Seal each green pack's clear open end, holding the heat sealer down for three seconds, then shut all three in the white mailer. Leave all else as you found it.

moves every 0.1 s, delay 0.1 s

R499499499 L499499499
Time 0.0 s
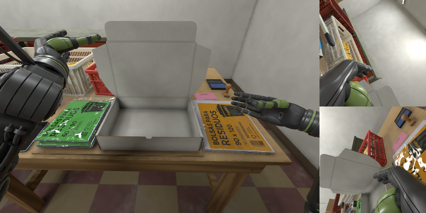C537 R565558335402486515510535593096t515488623i521606624m504606625r487607622l472604602e596622266 L449518346541483590591497458096t515512623i521394624m504394625r487393622l472396602e404581277 E483536

E510502
E535505
E566510
E588513
E589513
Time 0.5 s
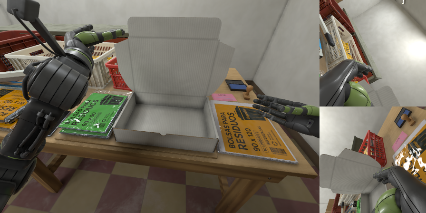C538 R582558322406486532525535590096t515488623i521606624m504606625r487607622l472604602e602621249 L470518354555483582582497443096t515512623i521394624m504394625r487393622l472396602e414581293 E493538

E569510
hold
hold
hold
hold
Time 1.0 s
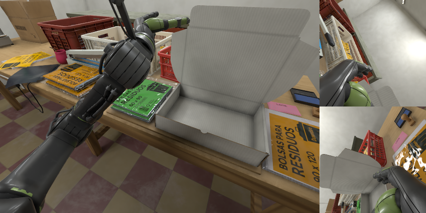C540 R607557296419486557550535579096t515488623i521606624m504606625r487607622l472604602e604620220 L508517358576483562563497422096t515512623i521394624m504394625r487393622l472396602e437580316 E510540

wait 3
R499497500 L499498500
R499492500e500493500 L499493500e500494500
R499485500e499486500 L499486499e500486500
R499479499e500480500 L498479499e500480500
R499475499e503477501 L498475500e502477501
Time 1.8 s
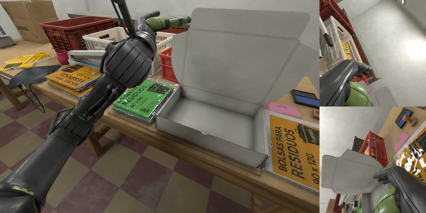C540 R607556296419486557550535579096t515488623i521606624m504606625r487607622l472604602e604620220 L508516358577483562563497422096t515512623i521394624m504394625r487393622l472396602e437579316 E510540

R499473500e504477501 L499473500e503476501
R499476500e502478500 L499476499e501477501
R499479500e500480500 L499479499e500480500
R499480499e499481500 L498480500e500481500
R499480499e499481500 L498480500e500481500
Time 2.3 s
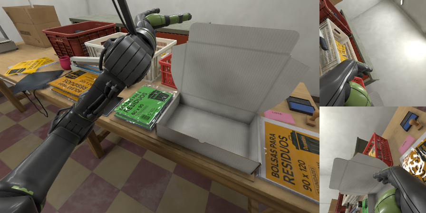C540 R607555296419486557550535579096t515488623i521606624m504606625r487607622l472604602e606619220 L508515358577483562562497422096t515512623i521394624m504394625r487393622l472396602e438578316 E510540

R499480499e499481500 L499481500e499481500
R499480500e499480500 L499481499e500481500
R499479500e499480500 L498479499e500480500
R498478499e500480500 L498479499e500480500
R498481499e498482499 L499482499e499482499
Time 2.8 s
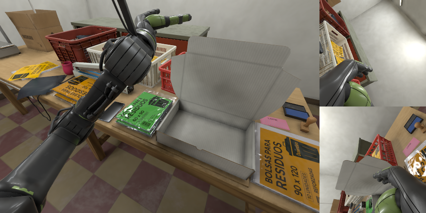C540 R607555296419486557550535579096t515488623i521606624m504606625r487607622l472604602e605619220 L508515358577483562563497422096t515512623i521394624m504394625r487393622l472396602e438579316 E510540

R499487499e495485498 L499487499e498486498
hold
R499498499
hold
hold
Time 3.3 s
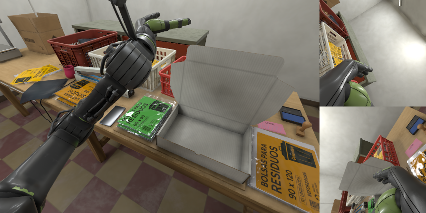C540 R607557295419486558550535579096t515488623i521606624m504606625r487607622l472604602e604620220 L508517358577483562563497422096t515512623i521394624m504394625r487393622l472396602e437580315 E510540

hold
B500501498
B500506489
B500516473
B500526455
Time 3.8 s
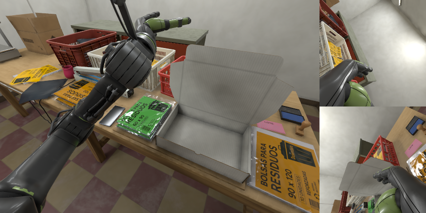C540 R607557295419486557550535579096t515488623i521606624m504606625r487607622l472604602e603620220 L508517358577483562563497422096t515512623i521394624m504394625r487393622l472396602e436580316 E510540

B500532443
B501535438
B501535438
B501531445
B500524458
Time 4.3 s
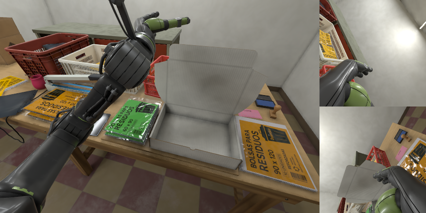C540 R607556295419486557550535579096t515488623i521606624m504606625r487607622l472604602e605620220 L508517358577483562563497422096t515512623i521394624m504394625r487393622l472396602e438580316 E510540

B500514475
hold
hold
hold
hold
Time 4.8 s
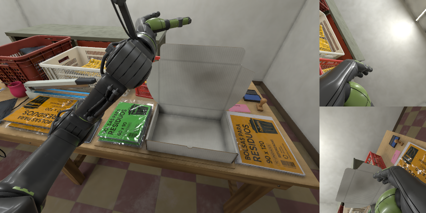C540 R607557295419486558550535579096t515488623i521606624m504606625r487607622l472604602e604620220 L508517358577483562563497422096t515512623i521394624m504394625r487393622l472396602e438580316 E510540

hold
hold
hold
hold
hold
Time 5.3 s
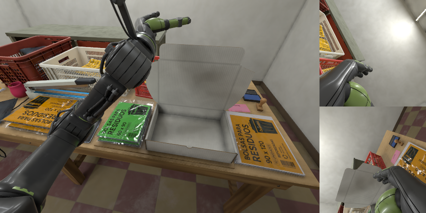C540 R607557295419486557550535579096t515488623i521606624m504606625r487607622l472604602e604620220 L508517358577483562563497422096t515512623i521394624m504394625r487393622l472396602e437580316 E510540

hold
hold
Li501500500r500505501
Lm501500500r500528499l501515506
Li502500500m502500500r501560478l505546502
Lr502559452l507564478
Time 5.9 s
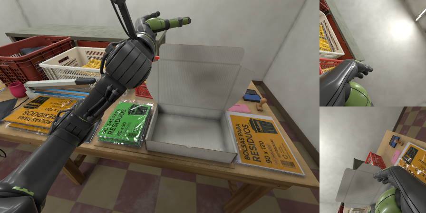C540 R607557295419486557550535579096t515488623i521606624m504606625r487607622l472604602e604620220 L508517358577483562563497422096t515512623i522395624m504394625r487402623l472398604e437580316 E510540

Lr504536447l506548454
Ll503521458
Ll500500478
Lr500499497l500499493
Rt502501500i500501499 Ll500499497
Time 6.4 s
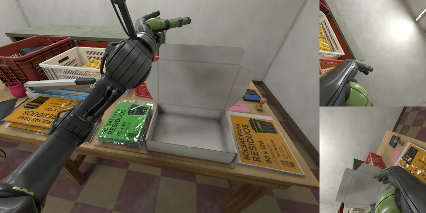C540 R607557295419486557550535579096t515488623i521606624m504606625r487607622l472604602e604620220 L508517358577483562563497422096t515512623i523394624m506394625r490460567l478462563e437580316 E510540

Rt527518502i501506497m500506499r500502499 Ll501500498
Rt554548492i503523488m500519496r499511496l498503498
Rt557576473i504530481m500534487r497525488l495507495
Rt527590455i504527480m500534484r496529483l491514488
Rt491574457m501527482l490515486
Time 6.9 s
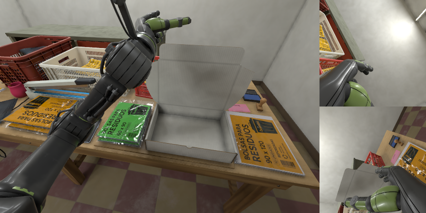C540 R607557295419486557550535579081t567529617i524625614m504625621r486618617l470606601e604620220 L508517358577483562563497422096t515512623i523394624m506394625r490459566l479461560e437580316 E510540

Rr498510492l493513488
Rt483516492i501500499r499505495l496506493
Ri499487508m500495504r500501499l499501498
Rt501498502i498464513m500472515r501486509l500494504
Rt503496503i497450505m500447513r503461513l503478509
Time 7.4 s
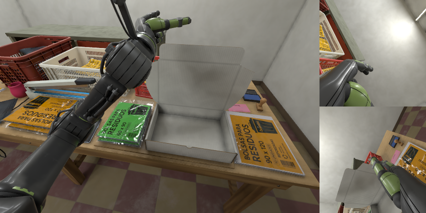C540 R607557295419486557550535579027t559602575i526636604m505651605r483640602l461618591e604620220 L508517358577483562563497422096t515512623i523394624m506394625r490459566l479461560e437580316 E510540

Rt504495503i498456496m500445502r503449506l506461504
Rt504496503i499477493m500463495r502454494l506458495
Rr501475491
Ri500497498m500493497l501490494
Rl501497497
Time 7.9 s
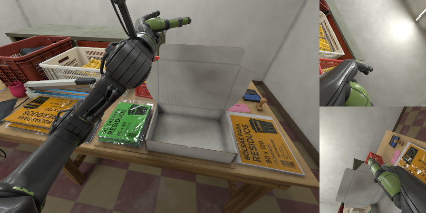C540 R607557295419486557550535579000t564596580i523582607m505588614r486580607l468571594e604620220 L508517358577483562563497422096t515512623i523394624m506394625r490459566l479461560e437580316 E510540

Rm500498498 L499501499500501501500t500491501i501512501m500509500
L500507500501503503500t500488501i501515501m500512500
L502515501502506506500t500487501i500513500m500512500
L505526503503509509500t500488500i500511500m500512500
R497499501500499500500 L507536505504513513500t500489500i500505500m500512500e467515486
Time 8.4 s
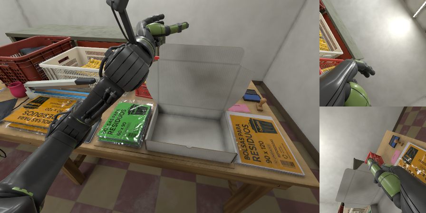C540 R607557295419486557550535579000t564596580i523580605m505584611r487579606l469568591e604620220 L509521358580486558559501419079t515501624i524409625m506405625r490459566l479461560e434582314 E510540

R493501506499496499500 L510546506506517518500t500494500i500506500m500505500e458511482
R487503512498491499500 L510553506507520520500t500495500m500505500e456507480
R480506520497485499500 L506556504508521519500t500492500i500505500m500503500r500500499l500500499e456502478
R472509528496481498500 L499557502509522516500t500499500i500501500m500502500e457497477
R463512534495479495500 L490554498510523512500t500501500e457492476
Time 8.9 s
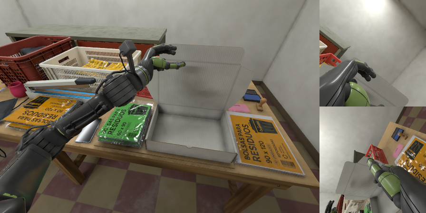C540 R602559300412488546539537584000t564596580i523580605m505584611r487579606l469568591e607618223 L515547360595509530527524407058t515489624i524417625m506416625r490459566l479461560e414588305 E510540

R456515537494479493500 L478551494511522507500t500503500e459489475
R450517537493481491500 L466548490511521501500t500501500i500499500r500500501
R447518535493486488500e505487533 L457546486511519497500
R446519531494491486500e500490532 L451541484510513495500
R444520528494494484500e498490533 L448538483509506493500
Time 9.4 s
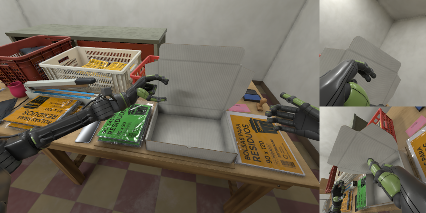C540 R577568318401504512513544589000t564596580i523580605m505584611r487579606l469568591e612611238 L502575354599516494488544411058t515490624i524417625m506416625r490460566l479461559e393585290 E510540

R444520526495496483500e494490536 L447536483507498491500
R446519526495497484500 L447533483505492489500e484517457
R445519526496497483500 L446531483504486488500e485513456
R446519526497497482500 L448528484504483489500e488511457
R444519526498497480500 L452528481504481493500
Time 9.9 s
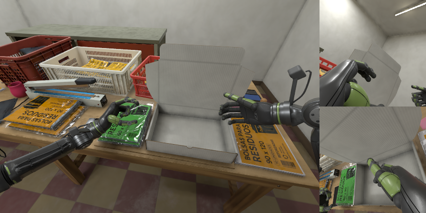C540 R548581333406534501518548586000t564596580i523580605m505584611r487579606l469568591e608605258 L474593345600500502502556417058t515490624i524417625m506416625r490460566l479461559e384593268 E510540

R442519526501496477500 L458528479506479498500
R441520525504495473500 L467527477508477505500
R441520523507493471500 L477525476509476512500
R440521522511491470500 L486523474510475519500
R441522521514490471500 L493522473511474524500
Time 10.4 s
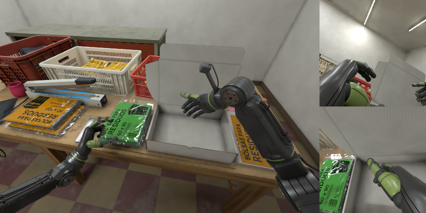C540 R518594346431572494528534590000t564596580i523580605m505584611r487579606l469568591e590595283 L453608335591500541530567432058t515490624i524417625m506416625r490460566l479461559e380595245 E510540

R442523521518487473500 L497523472511474526500
R442524520520483477500 L498523472511474527500
R443527519522479481500e462494509 L498523473511474528500
R445527518524476485500e472491507 L499522475511475526500
R447528517524474488500e478483509 L500521478510478523500
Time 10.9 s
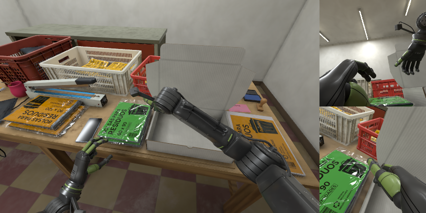C540 R488609358471595510508492599000t564596580i523580605m505584611r487579606l469568591e566588295 L449622323555524580518590461058t515490624i524417625m506416625r490460566l479461559e390604219 E510540

R453527516523475490500e478483508 L500517483508482519500
R459523514520477492500 L500513487505487514500
R467518510515481494500 L500508492503491509500
R477513506511487497500 L500504496502495505500
R485508503507492499500 L501501498
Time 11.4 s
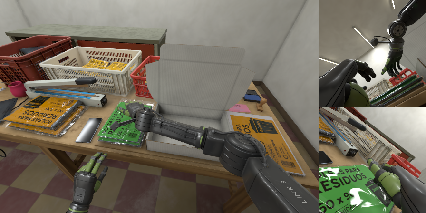C540 R465622368479591535462460583000t564596580i523580605m505584611r487579606l469568591e554583297 L447631314519525595497597475058t515490624i524417625m506416625r490460566l479461559e405611204 E510540

R493503501503496500500
R498500500
hold
R500499499500500500500
hold
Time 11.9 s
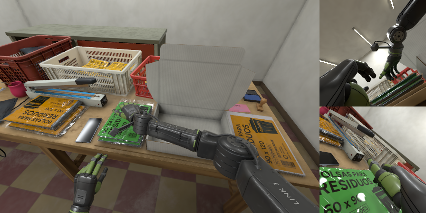C540 R460625369477589539456455578000t564596580i523580605m505584611r487579606l469568591e551584296 L447631314518524595496597476058t515490624i524417625m506416625r490460566l479461559e406612204 E510540

hold
hold
R502498499 L501498499
hold
hold
hold
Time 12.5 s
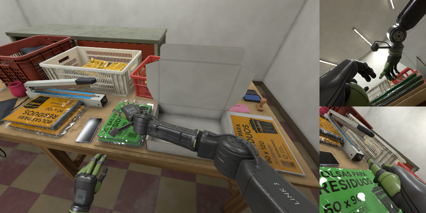C540 R461625369478589539456455578000t564596580i523580605m505584611r487579606l469568591e551584296 L447631314518524595496597476058t515490624i524417625m506416625r490460566l479461559e406611203 E510540

R501501500 L501500502
R501504500 L502501506501500500500
R501509500499499500500 L503503511502500500500
R501513501498499499500 L503505515502500500500
R502515502498499499500 L503506518502500500500
R501515501498498499500 L503506519503500500500
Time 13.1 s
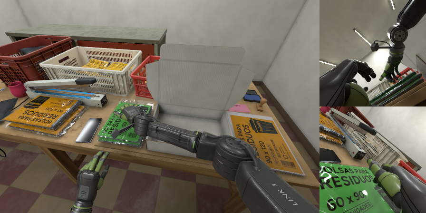C540 R461629369478590538455457578000t564596580i523580605m505584611r487579606l469568591e550585296 L448633319518522596496598478058t515490624i524417625m506416625r490460566l479461559e407615208 E510540

R501515501498499499500e494500499 L503506518503500500500
R502514501498499499500 L503505516502500500500
R502509500499499499500 L502503510501500500500
R501506499 L502501505501500500500
R501503499 L501500502
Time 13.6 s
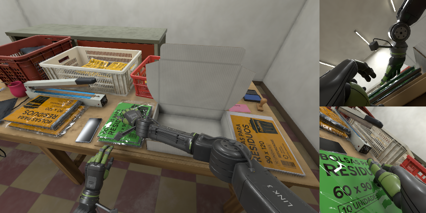C540 R461636370479592534452460578000t564596580i523580605m505584611r487579606l469568591e548586295 L449636327518518597497598482058t515490624i524417625m506416625r490460566l479461559e410621216 E510540

R501501499499500500500
hold
hold
hold
R500500498m500499500r500499500 Lt500495500i500505500m501505500
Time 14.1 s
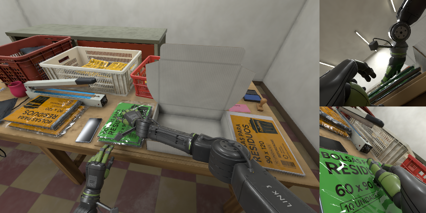C540 R461637370479592533452461578000t564596580i523580605m505584611r487579606l469568591e547586295 L449636328518517597497598483058t515490624i524417625m506416625r490460566l479461559e410621217 E510540

R500501495
R499501490 Lt500495500i500505500m500505500
R498501484500500499500 Lt500496500i500505500m500505500
R497501479 Lt500496500i500505500m500505500
R497500477r500499499 L501498500t500496500i500505500m500505500
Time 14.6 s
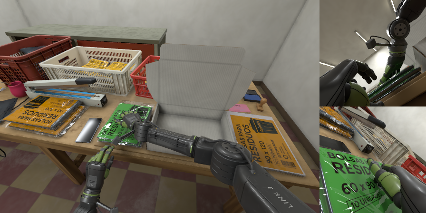C540 R460638365480592534451461578000t564596580i523580605m505584611r487579606l469568591e549588294 L449636328518517597497598483046t515484624i524424625m506423625r490460566l479461559e410621217 E510540

R496500475 L501497500t500496500i500505500m500505500
R496501475e505506498 L500497500t500496500i500505500m500505500
R496501475e504504498 L500497499t500496500i500505500m500505500
R496500475 L500496499t500496500i500505500m500505500
R496500477r501499500 L501495500t500496500i500505500m500505500
